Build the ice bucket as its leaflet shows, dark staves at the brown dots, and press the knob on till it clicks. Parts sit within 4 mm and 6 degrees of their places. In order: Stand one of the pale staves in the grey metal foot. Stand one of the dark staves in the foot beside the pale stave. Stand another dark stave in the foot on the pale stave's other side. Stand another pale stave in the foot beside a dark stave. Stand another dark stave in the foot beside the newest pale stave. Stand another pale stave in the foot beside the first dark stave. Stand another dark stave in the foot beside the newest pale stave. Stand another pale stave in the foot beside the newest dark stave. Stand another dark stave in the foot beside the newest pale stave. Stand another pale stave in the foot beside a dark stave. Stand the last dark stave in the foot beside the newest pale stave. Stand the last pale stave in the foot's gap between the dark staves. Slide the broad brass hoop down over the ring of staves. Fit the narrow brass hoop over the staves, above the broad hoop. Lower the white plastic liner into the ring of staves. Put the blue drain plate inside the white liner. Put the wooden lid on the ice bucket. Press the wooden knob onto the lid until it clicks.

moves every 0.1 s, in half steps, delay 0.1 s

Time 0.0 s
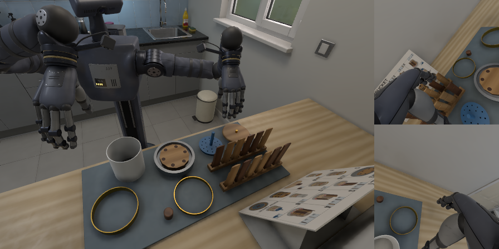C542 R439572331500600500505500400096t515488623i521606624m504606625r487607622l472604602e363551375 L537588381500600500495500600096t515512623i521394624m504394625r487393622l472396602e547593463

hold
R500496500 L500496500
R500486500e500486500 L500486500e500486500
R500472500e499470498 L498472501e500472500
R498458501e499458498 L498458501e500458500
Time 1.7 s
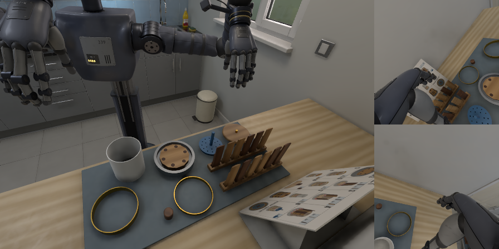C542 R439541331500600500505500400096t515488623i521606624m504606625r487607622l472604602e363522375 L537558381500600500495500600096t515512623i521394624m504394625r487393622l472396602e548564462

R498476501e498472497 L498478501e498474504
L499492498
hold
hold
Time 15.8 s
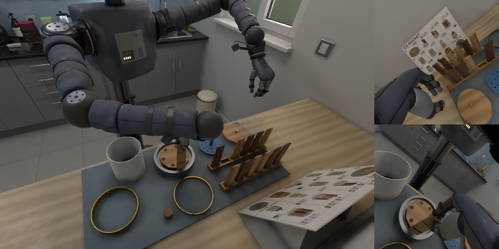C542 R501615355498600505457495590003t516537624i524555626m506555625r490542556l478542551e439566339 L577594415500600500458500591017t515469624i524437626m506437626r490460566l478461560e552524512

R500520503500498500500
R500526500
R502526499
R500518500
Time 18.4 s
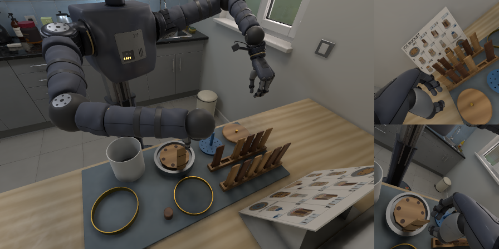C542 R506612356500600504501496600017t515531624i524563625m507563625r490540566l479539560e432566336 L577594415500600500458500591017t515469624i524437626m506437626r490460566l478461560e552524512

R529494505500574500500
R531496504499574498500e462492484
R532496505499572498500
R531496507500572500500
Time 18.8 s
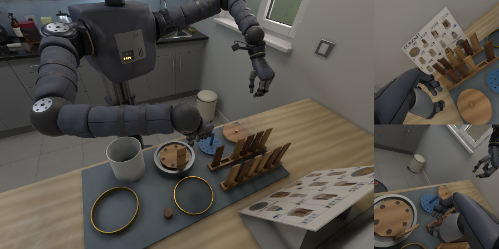C542 R513610357501600503553497584017t515531624i524563625m507563625r490540566l479539560e424566332 L577594415500600500458500591017t515469624i524437626m506437626r490460566l478461560e552524512

R531496507500574500500
R531496504497574500500
R531496507497572500500
R531496507500572500500
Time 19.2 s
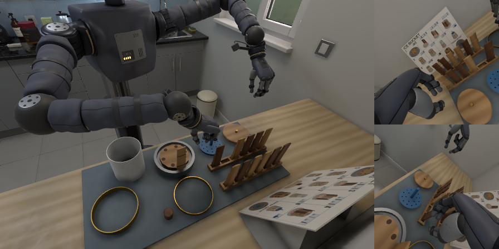C542 R520610358502600501590498544017t515531624i524563625m507563625r490540566l479539560e420563331 L577594415500600500458500591017t515469624i524437626m506437626r490460566l478461560e552524512

R531498507500574500500
R532496505500574500500
R532496505500574500500e552490518
R532498505500574500500
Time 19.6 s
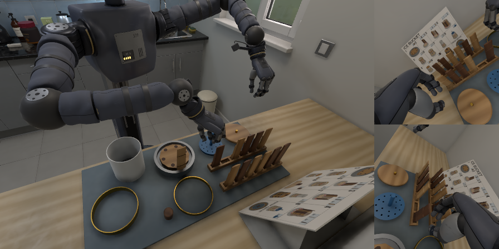C542 R526609359502600500600498492017t515531624i524563625m507563625r490540566l479539560e426560332 L577594415500600500458500591017t515469624i524437626m506437626r490460566l478461560e552524512

R532500505498574501500
R532500505500574503500
R529504505501572502500
R526510505501570502500e571502549
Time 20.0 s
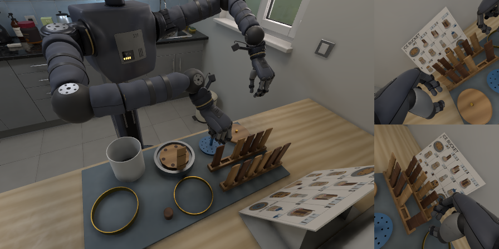C542 R533609360501600500581499441017t515531624i524563625m507563625r490540566l479539560e440560338 L577594415500600500458500591017t515469624i524437626m506437626r490460566l478461560e552524512

R518516504500560503500
R511520501498546501500
R503524500500530500500
R500518500
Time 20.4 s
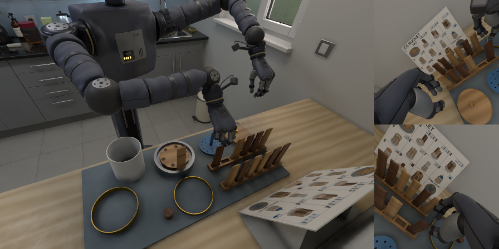C542 R538612361500600500548500412017t515531624i524563625m507563625r490540566l479539560e452562348 L578594415500600500458500591017t515469624i524437626m506437626r490460566l478461560e552524512

R497510500
R499504498500500500500
hold
hold
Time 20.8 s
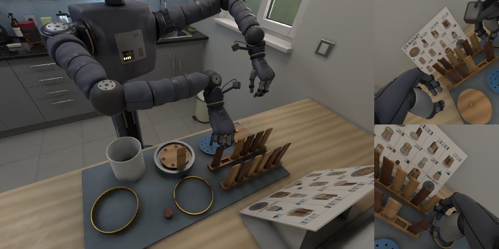C542 R538614360501600500543500410017t515531624i524563625m507563625r490540566l479539560e453563349 L577594414500600500458500591017t515469624i524437626m506437626r490460566l478461560e552524512

hold
R498520501
R500538503
R501544502
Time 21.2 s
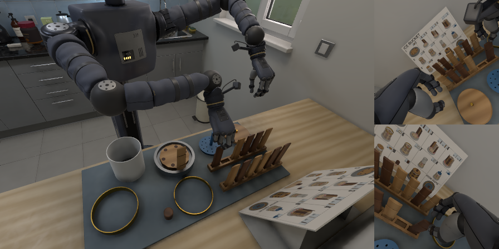C542 R538616361500600500543500410017t515531624i524563625m507563625r490540566l479539560e453564349 L577594415500600500458500591017t515469624i524437626m506437626r490460566l478461560e552524512

R501536502t500503500i500497500m500496500
R500522500t500504500i500496500m500495500
Rt499504500i500496500m500495500
Rt499504500i500496500m500495500
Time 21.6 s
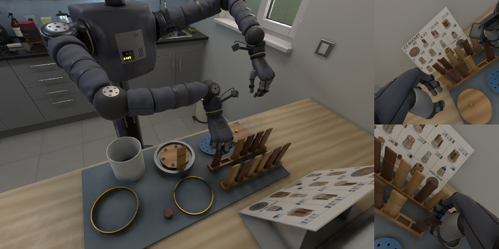C542 R538624361500600500543500410012t516533624i524561625m507560625r490540566l479539560e453568350 L578594415500600500458500591017t515469624i524437626m506437626r490460566l478461560e552524512

Rt500504500i500496500m500495500
Rt500504500i500495500m500495500
R500498500498500501500t500499500i500495500m500499500
Rt500503499i500499500m499498499
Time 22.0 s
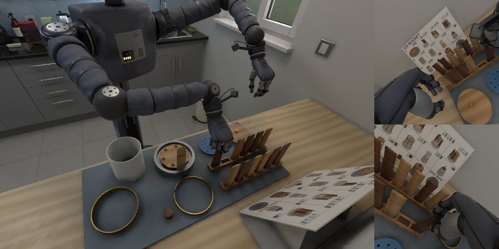C542 R538623361500600500543500410005t515536625i524556626m507555626r490540566l479539560e453568350 L577594415500600500458500591017t515469624i524437626m506437626r490460566l478461560e552524512

Rt501508497i499499499m499496498r500500498l500501498
Rt501512497i499499499m499495498r500500497l501500497
R498496501t501510497i499497498m500496498l501500497
R498480501i499495498m500495498r500500497l501501497e499486496
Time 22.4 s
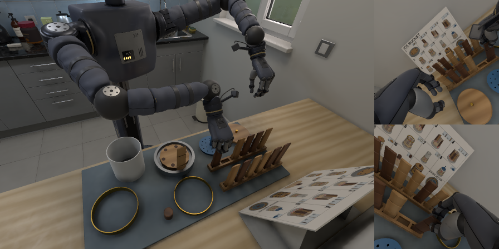C542 R538623361500600500543500410003t515537624i524556626m506554626r490540564l479539558e453568350 L577594415500600500458500591017t515469624i524437626m506437626r490460566l478461560e552524512

R499462498500498500500r500500497l501500497e498474491
R499460498500492500500l500500498
R495466496500482500500i499496499r500500497l500500498
R483470491500464500500
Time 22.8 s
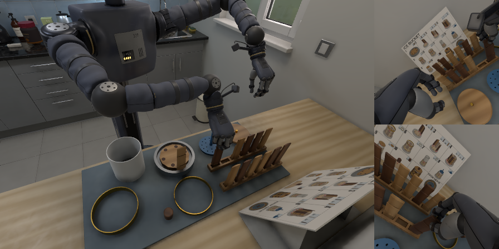C542 R538617361500600499545499411003t515537624i524556625m506554626r491540561l479539555e453564349 L577594415500600500458500591017t515469624i524437626m506437626r490460566l478461560e552524512

R472468484500446500500r499501497l500501498
R463470478502434499500e419482441
R456474476502428499500e410478443
R452476474500426500500r500501499l500501499
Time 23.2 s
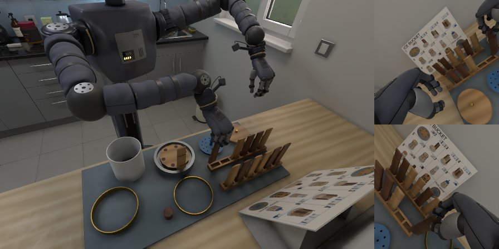C542 R533611358500600499574499433003t515537624i523556626m506554626r490540558l479540553e441561339 L578594415500600500458500591017t515469624i524437626m506437626r490460566l478461560e552524512

R452478474500426500500
R452482474502426499500
R450484475502426499500r500501499l500501499
R450486475503426500500
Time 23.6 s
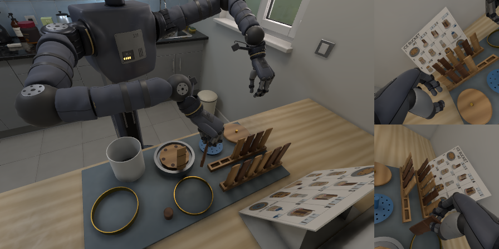C542 R523606352501600499598499482003t515537624i523556626m506554626r490541557l478541552e422558330 L577594415500600500458500591017t515469624i524437626m506437626r490460566l478461560e552524512

R449486474503426500500
R450486475502426499500
R448488479502424499500
R448490482503424500500
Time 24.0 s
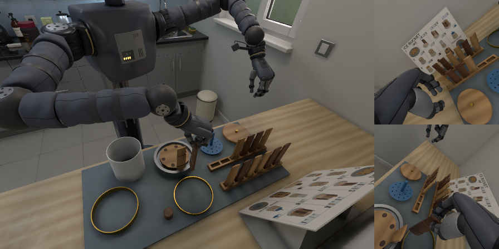C542 R512603347502600500593499536003t515537624i523556626m506554626r490542556l478542551e410558328 L577594415500600500458500591017t515469624i524437626m506437626r490460566l478461560e552524512

R445494484503426500500e503506500
R444498490503426500500e508502501
R445506494501426502500e515508503
R452520504501428502500e524508504
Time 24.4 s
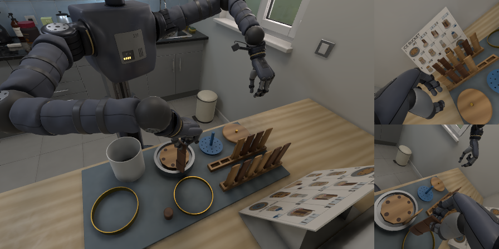C542 R500601343502600502560497580003t515537624i523556626m506554626r490542556l478542551e409560328 L577594415500600500458500591017t515469624i524437626m506437626r490460566l478461560e552524512

R464532513502432503500t499508497r500501500e529512508
R478538517502446503500
R489540516500464503500
R494530512498480501500
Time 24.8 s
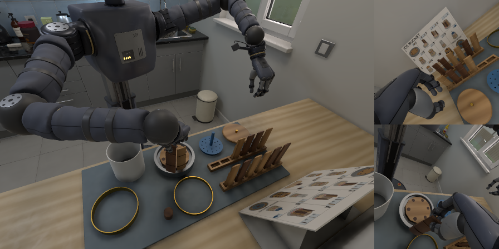C542 R492607345501600503517497599003t515537624i523556625m506554626r490543556l478542551e414563329 L577594415500600500458500591017t515469624i524437626m506437626r490460566l478461560e552524512

R498516507
R500506503
hold
hold
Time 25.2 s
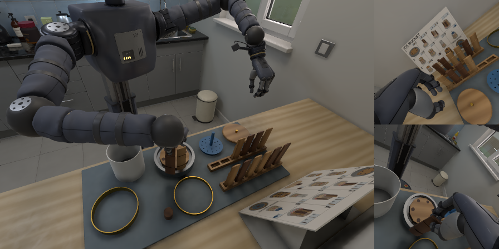C542 R492611347501600503508497600003t514537624i523556625m506554626r490543556l478542551e416565330 L577594415500600500458500591017t515469624i524437626m506437626r490460566l478461560e552524512

R501506514503496500500
R502510526506490501500
R504512528506490501500
R503510523504492499500
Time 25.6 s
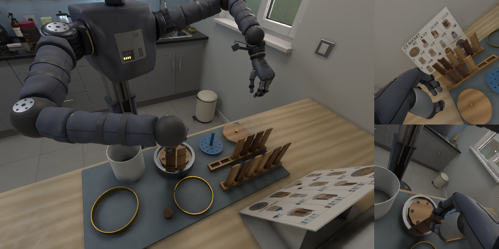C542 R492613350500600505505495600003t514537624i523556625m506554626r490543556l478542551e417566330 L577594415500600500458500591017t515469624i524437626m506437626r490460566l478461560e552524512

R501508514
R501508504500498500500
R500506500500498500500
hold
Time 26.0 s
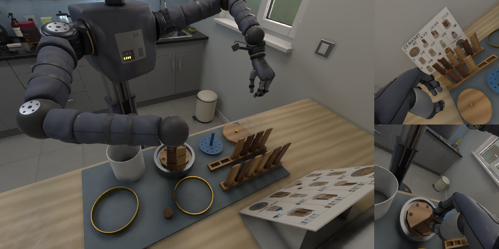C542 R492615353500600506501494600003t514537624i523556625m506554626r490543556l478542551e418568331 L577594415500600500458500591017t515469624i524437626m506437626r490460566l478461560e552524512

hold
R498500501502502499500
R498502501
R500510500
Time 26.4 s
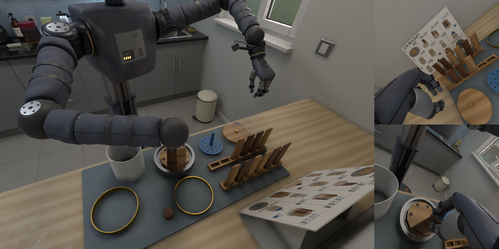C542 R492615353501600507501493600003t514537624i523556625m506554626r490543556l478542551e418568331 L577594415500600500458500591017t515469624i524437626m506437626r490460566l478461560e552524512

R500518500
R500524500
R500526500
R500518500
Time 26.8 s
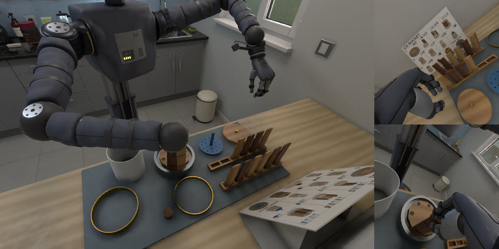C542 R492619353501600507501493600003t514537624i523556625m506554626r490543556l478542551e418570332 L577594415500600500458500591017t515469624i524437626m506437626r490460566l478461560e552524512

hold
Rt501508498m500495497
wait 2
L501500502
L505498506500498500500
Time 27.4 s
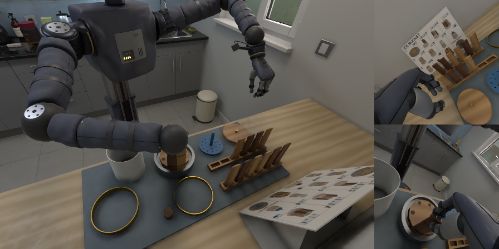C542 R492621353501600507501493600003t515537624i523556625m507554625r490543556l478542551e418571332 L577594415500600500458500591017t515469624i524437626m506437626r490460566l478461560e552524512

L513494513499494498500
L520490522499492498500
L526490530500492497500e492498522
L531488537500490497500e488494524
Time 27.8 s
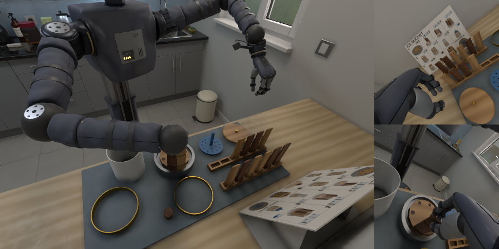C542 R492621353501600507501493600003t515537624i523556625m507554625r490543556l478542551e418571332 L580593417501600500454501589017t515469624i524437626m506437626r490460566l478461560e551524515

L534486544500486497500e486496531
L536484550500484497500e485502537
L538484556499482498500e483504541
L541488562499480498500e482508542
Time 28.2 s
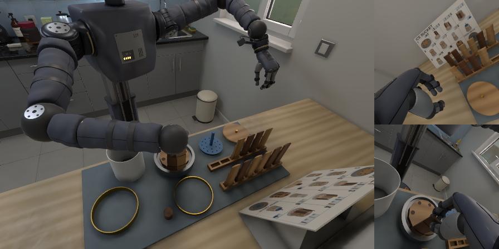C542 R492621353501600507501493600003t515537624i523556625m507554625r490543556l478542551e418571332 L587590427503600500446502584017t515469624i524437626m506437626r490460566l478461560e548524522

L539490566497480500500e480514546
L534492567497480502500e480518546
L530496568497478502500e480522543
L527504568495478504500e479528544
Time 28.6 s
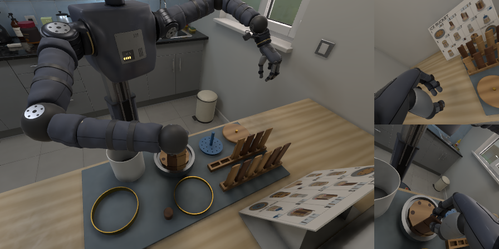C542 R492621353501600507501493600003t515537624i523556625m507554625r490543556l478542551e418571332 L595587441503600498434504575017t515469624i524437626m506437626r490460566l478461560e544527532

L522510561495480506500e481536540
L517516555493480508500e483542536
L510524545493482511500e485548532
L503528533491484512500e490554523
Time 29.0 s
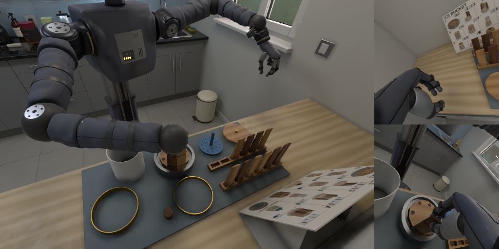C542 R492621353501600507501493600003t515537624i523556625m507554625r490543556l478542551e418571332 L600589454499600493423504564017t515469624i524437626m506437626r490460566l478461560e539535541

L499534521490488513500e492558516
Re502494499 L494536505490492513500e497562510
L489538489491494515500e503566500
L484538472491496515500e507564489
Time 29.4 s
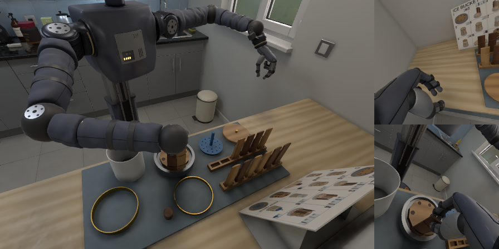C542 R492621353501600507501493600003t515537624i523556625m507554625r490543556l478542551e418571332 L600596459491598485417501556017t515469624i524437626m506437626r490460566l478461560e538548545

L477534454490500513500e513564477
L472532441490506513500e517560469
L469526428491508512500e521556461
L469520418495512509500e526550449
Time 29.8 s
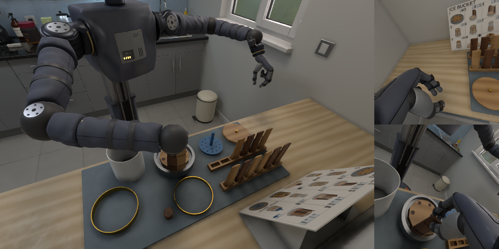C542 R492621353501600507501493600003t515537624i523556625m507554625r490543556l478542551e418570332 L595604450480595478417496556017t515469624i524437626m506437626r490460566l478461560e540562541

L469516410498514507500e531542438
L468514406498516504500e530536434
L468514403500518500500e530526428
L468510400504520495500e531516423
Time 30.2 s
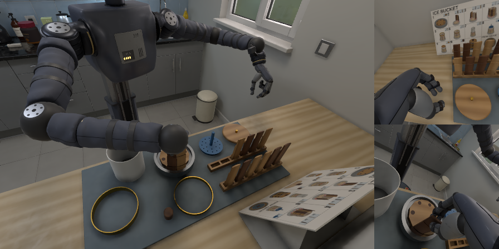C542 R492621353501600507501493600003t515537624i523556625m507554625r490543556l478542551e418570332 L588608431472594478424493564017t515469624i524437626m506437626r490460566l478461560e546571528

L468504400505520491500e532506420
L468500403509520488500e529498420
L469494408509520485500e526488419
L471488414508520484500e521480423
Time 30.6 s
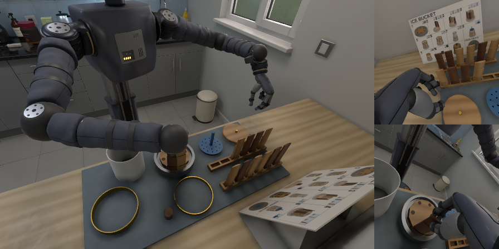C542 R492621353501600507501493600003t515537624i523556625m507554625r490543556l478542551e418570332 L581609410475596486434493575017t515469624i524437626m506437626r490460566l478461560e553573511

L473484422508518481500e518474428
L475480431508518478500e515470431
L477478437508516478500e511468436
L482476443508514478500e507468441
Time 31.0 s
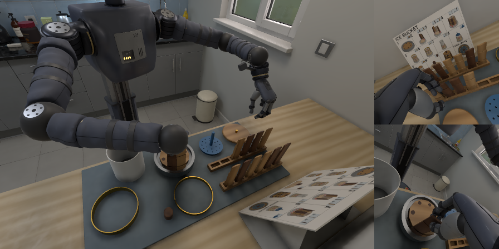C542 R492621353501600507501493600003t515537624i523556625m507554625r490543556l478542551e418570332 L575606393487599496445496583017t515469624i524437626m506437626r490460566l478461560e557568494

L485476451510512480500e505464448
L489478460508510481500e503466455
L490478467507508482500e501468466
L492480473505508484500e500472467
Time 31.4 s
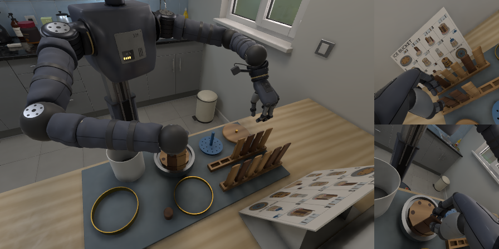C542 R492621353501600507501493600003t515537624i523556625m507554625r490543556l478542551e418570332 L573601382502600503453498588017t515469624i524437626m506437626r490460566l478461560e558560483

L496482478505506486500e499478476
L498488484503504490500e499480483
L497492490502502493500
L499494493
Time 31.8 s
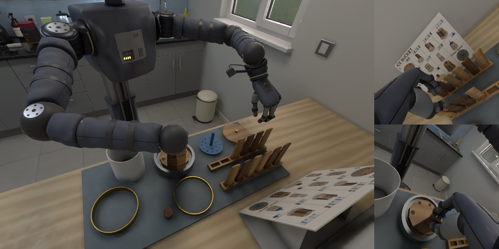C542 R492621353501600507501493600003t515537624i523556625m507554625r490543556l478542551e418570332 L572597378512599506457500590017t515469624i524437626m506437626r490460566l478461560e558555477

hold
L500500500
hold
hold
Rt500505499i500497499m499497499
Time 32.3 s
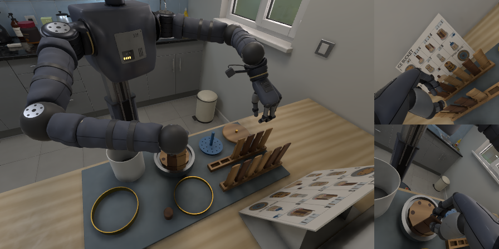C542 R492621353501600507501493600004t515536625i524556626m506554625r490543556l478542551e418570332 L572597377514599507457500590017t515469624i524437626m506437626r490460566l478461560e558554476

Rt500502500i500499500m500499500
Rt500499500i500501500m500501500
Rt500498500i500503500m500502500
Rt500497500i500504500m500504500
Rt500496500i500505500m500506500
Rt500496500i500505500m500507500r500498504l500500503
Rr500499504l501498505
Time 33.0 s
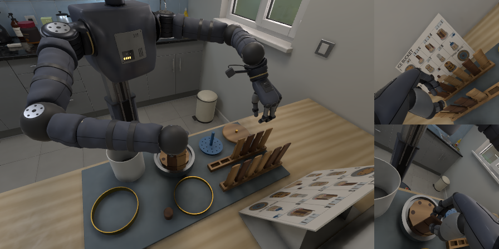C542 R492621353501600507501493600011t514533625i524560626m507558625r490543556l478542551e418570332 L572597377514599507457500590017t515469624i524437626m506437626r490460566l478461560e558555476

Rr500498507l501497506
Rl500499503
R500494500r500499505l500500502 L500506500
R500476500r500500502l500500502 L500532500
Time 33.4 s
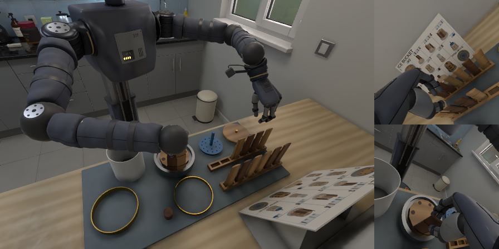C542 R492621353501600507501493600017t514531625i524563625m507563625r490540563l479540557e418570332 L572597377514599507457500590017t515469624i524437626m506437626r490460566l478461560e558554476

R500460500500502500500r500500502l501499503 L500560500
R500462500500512500500 L498576501
R499474498500526500500 L498574501
R498478491498544501500 L500550500
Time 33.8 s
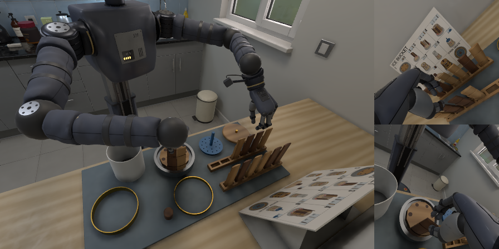C542 R492614353501600507504493600018t515531625i524563625m507563625r490540566l479539559e417568331 L572608377514599507457500590017t515469624i524437626m506437626r490460566l478461560e557560476

R498478481498560501500e439484487 L499522498
R496482472498570501500
R497486470497574502500 L498500501
R497486470497574502500
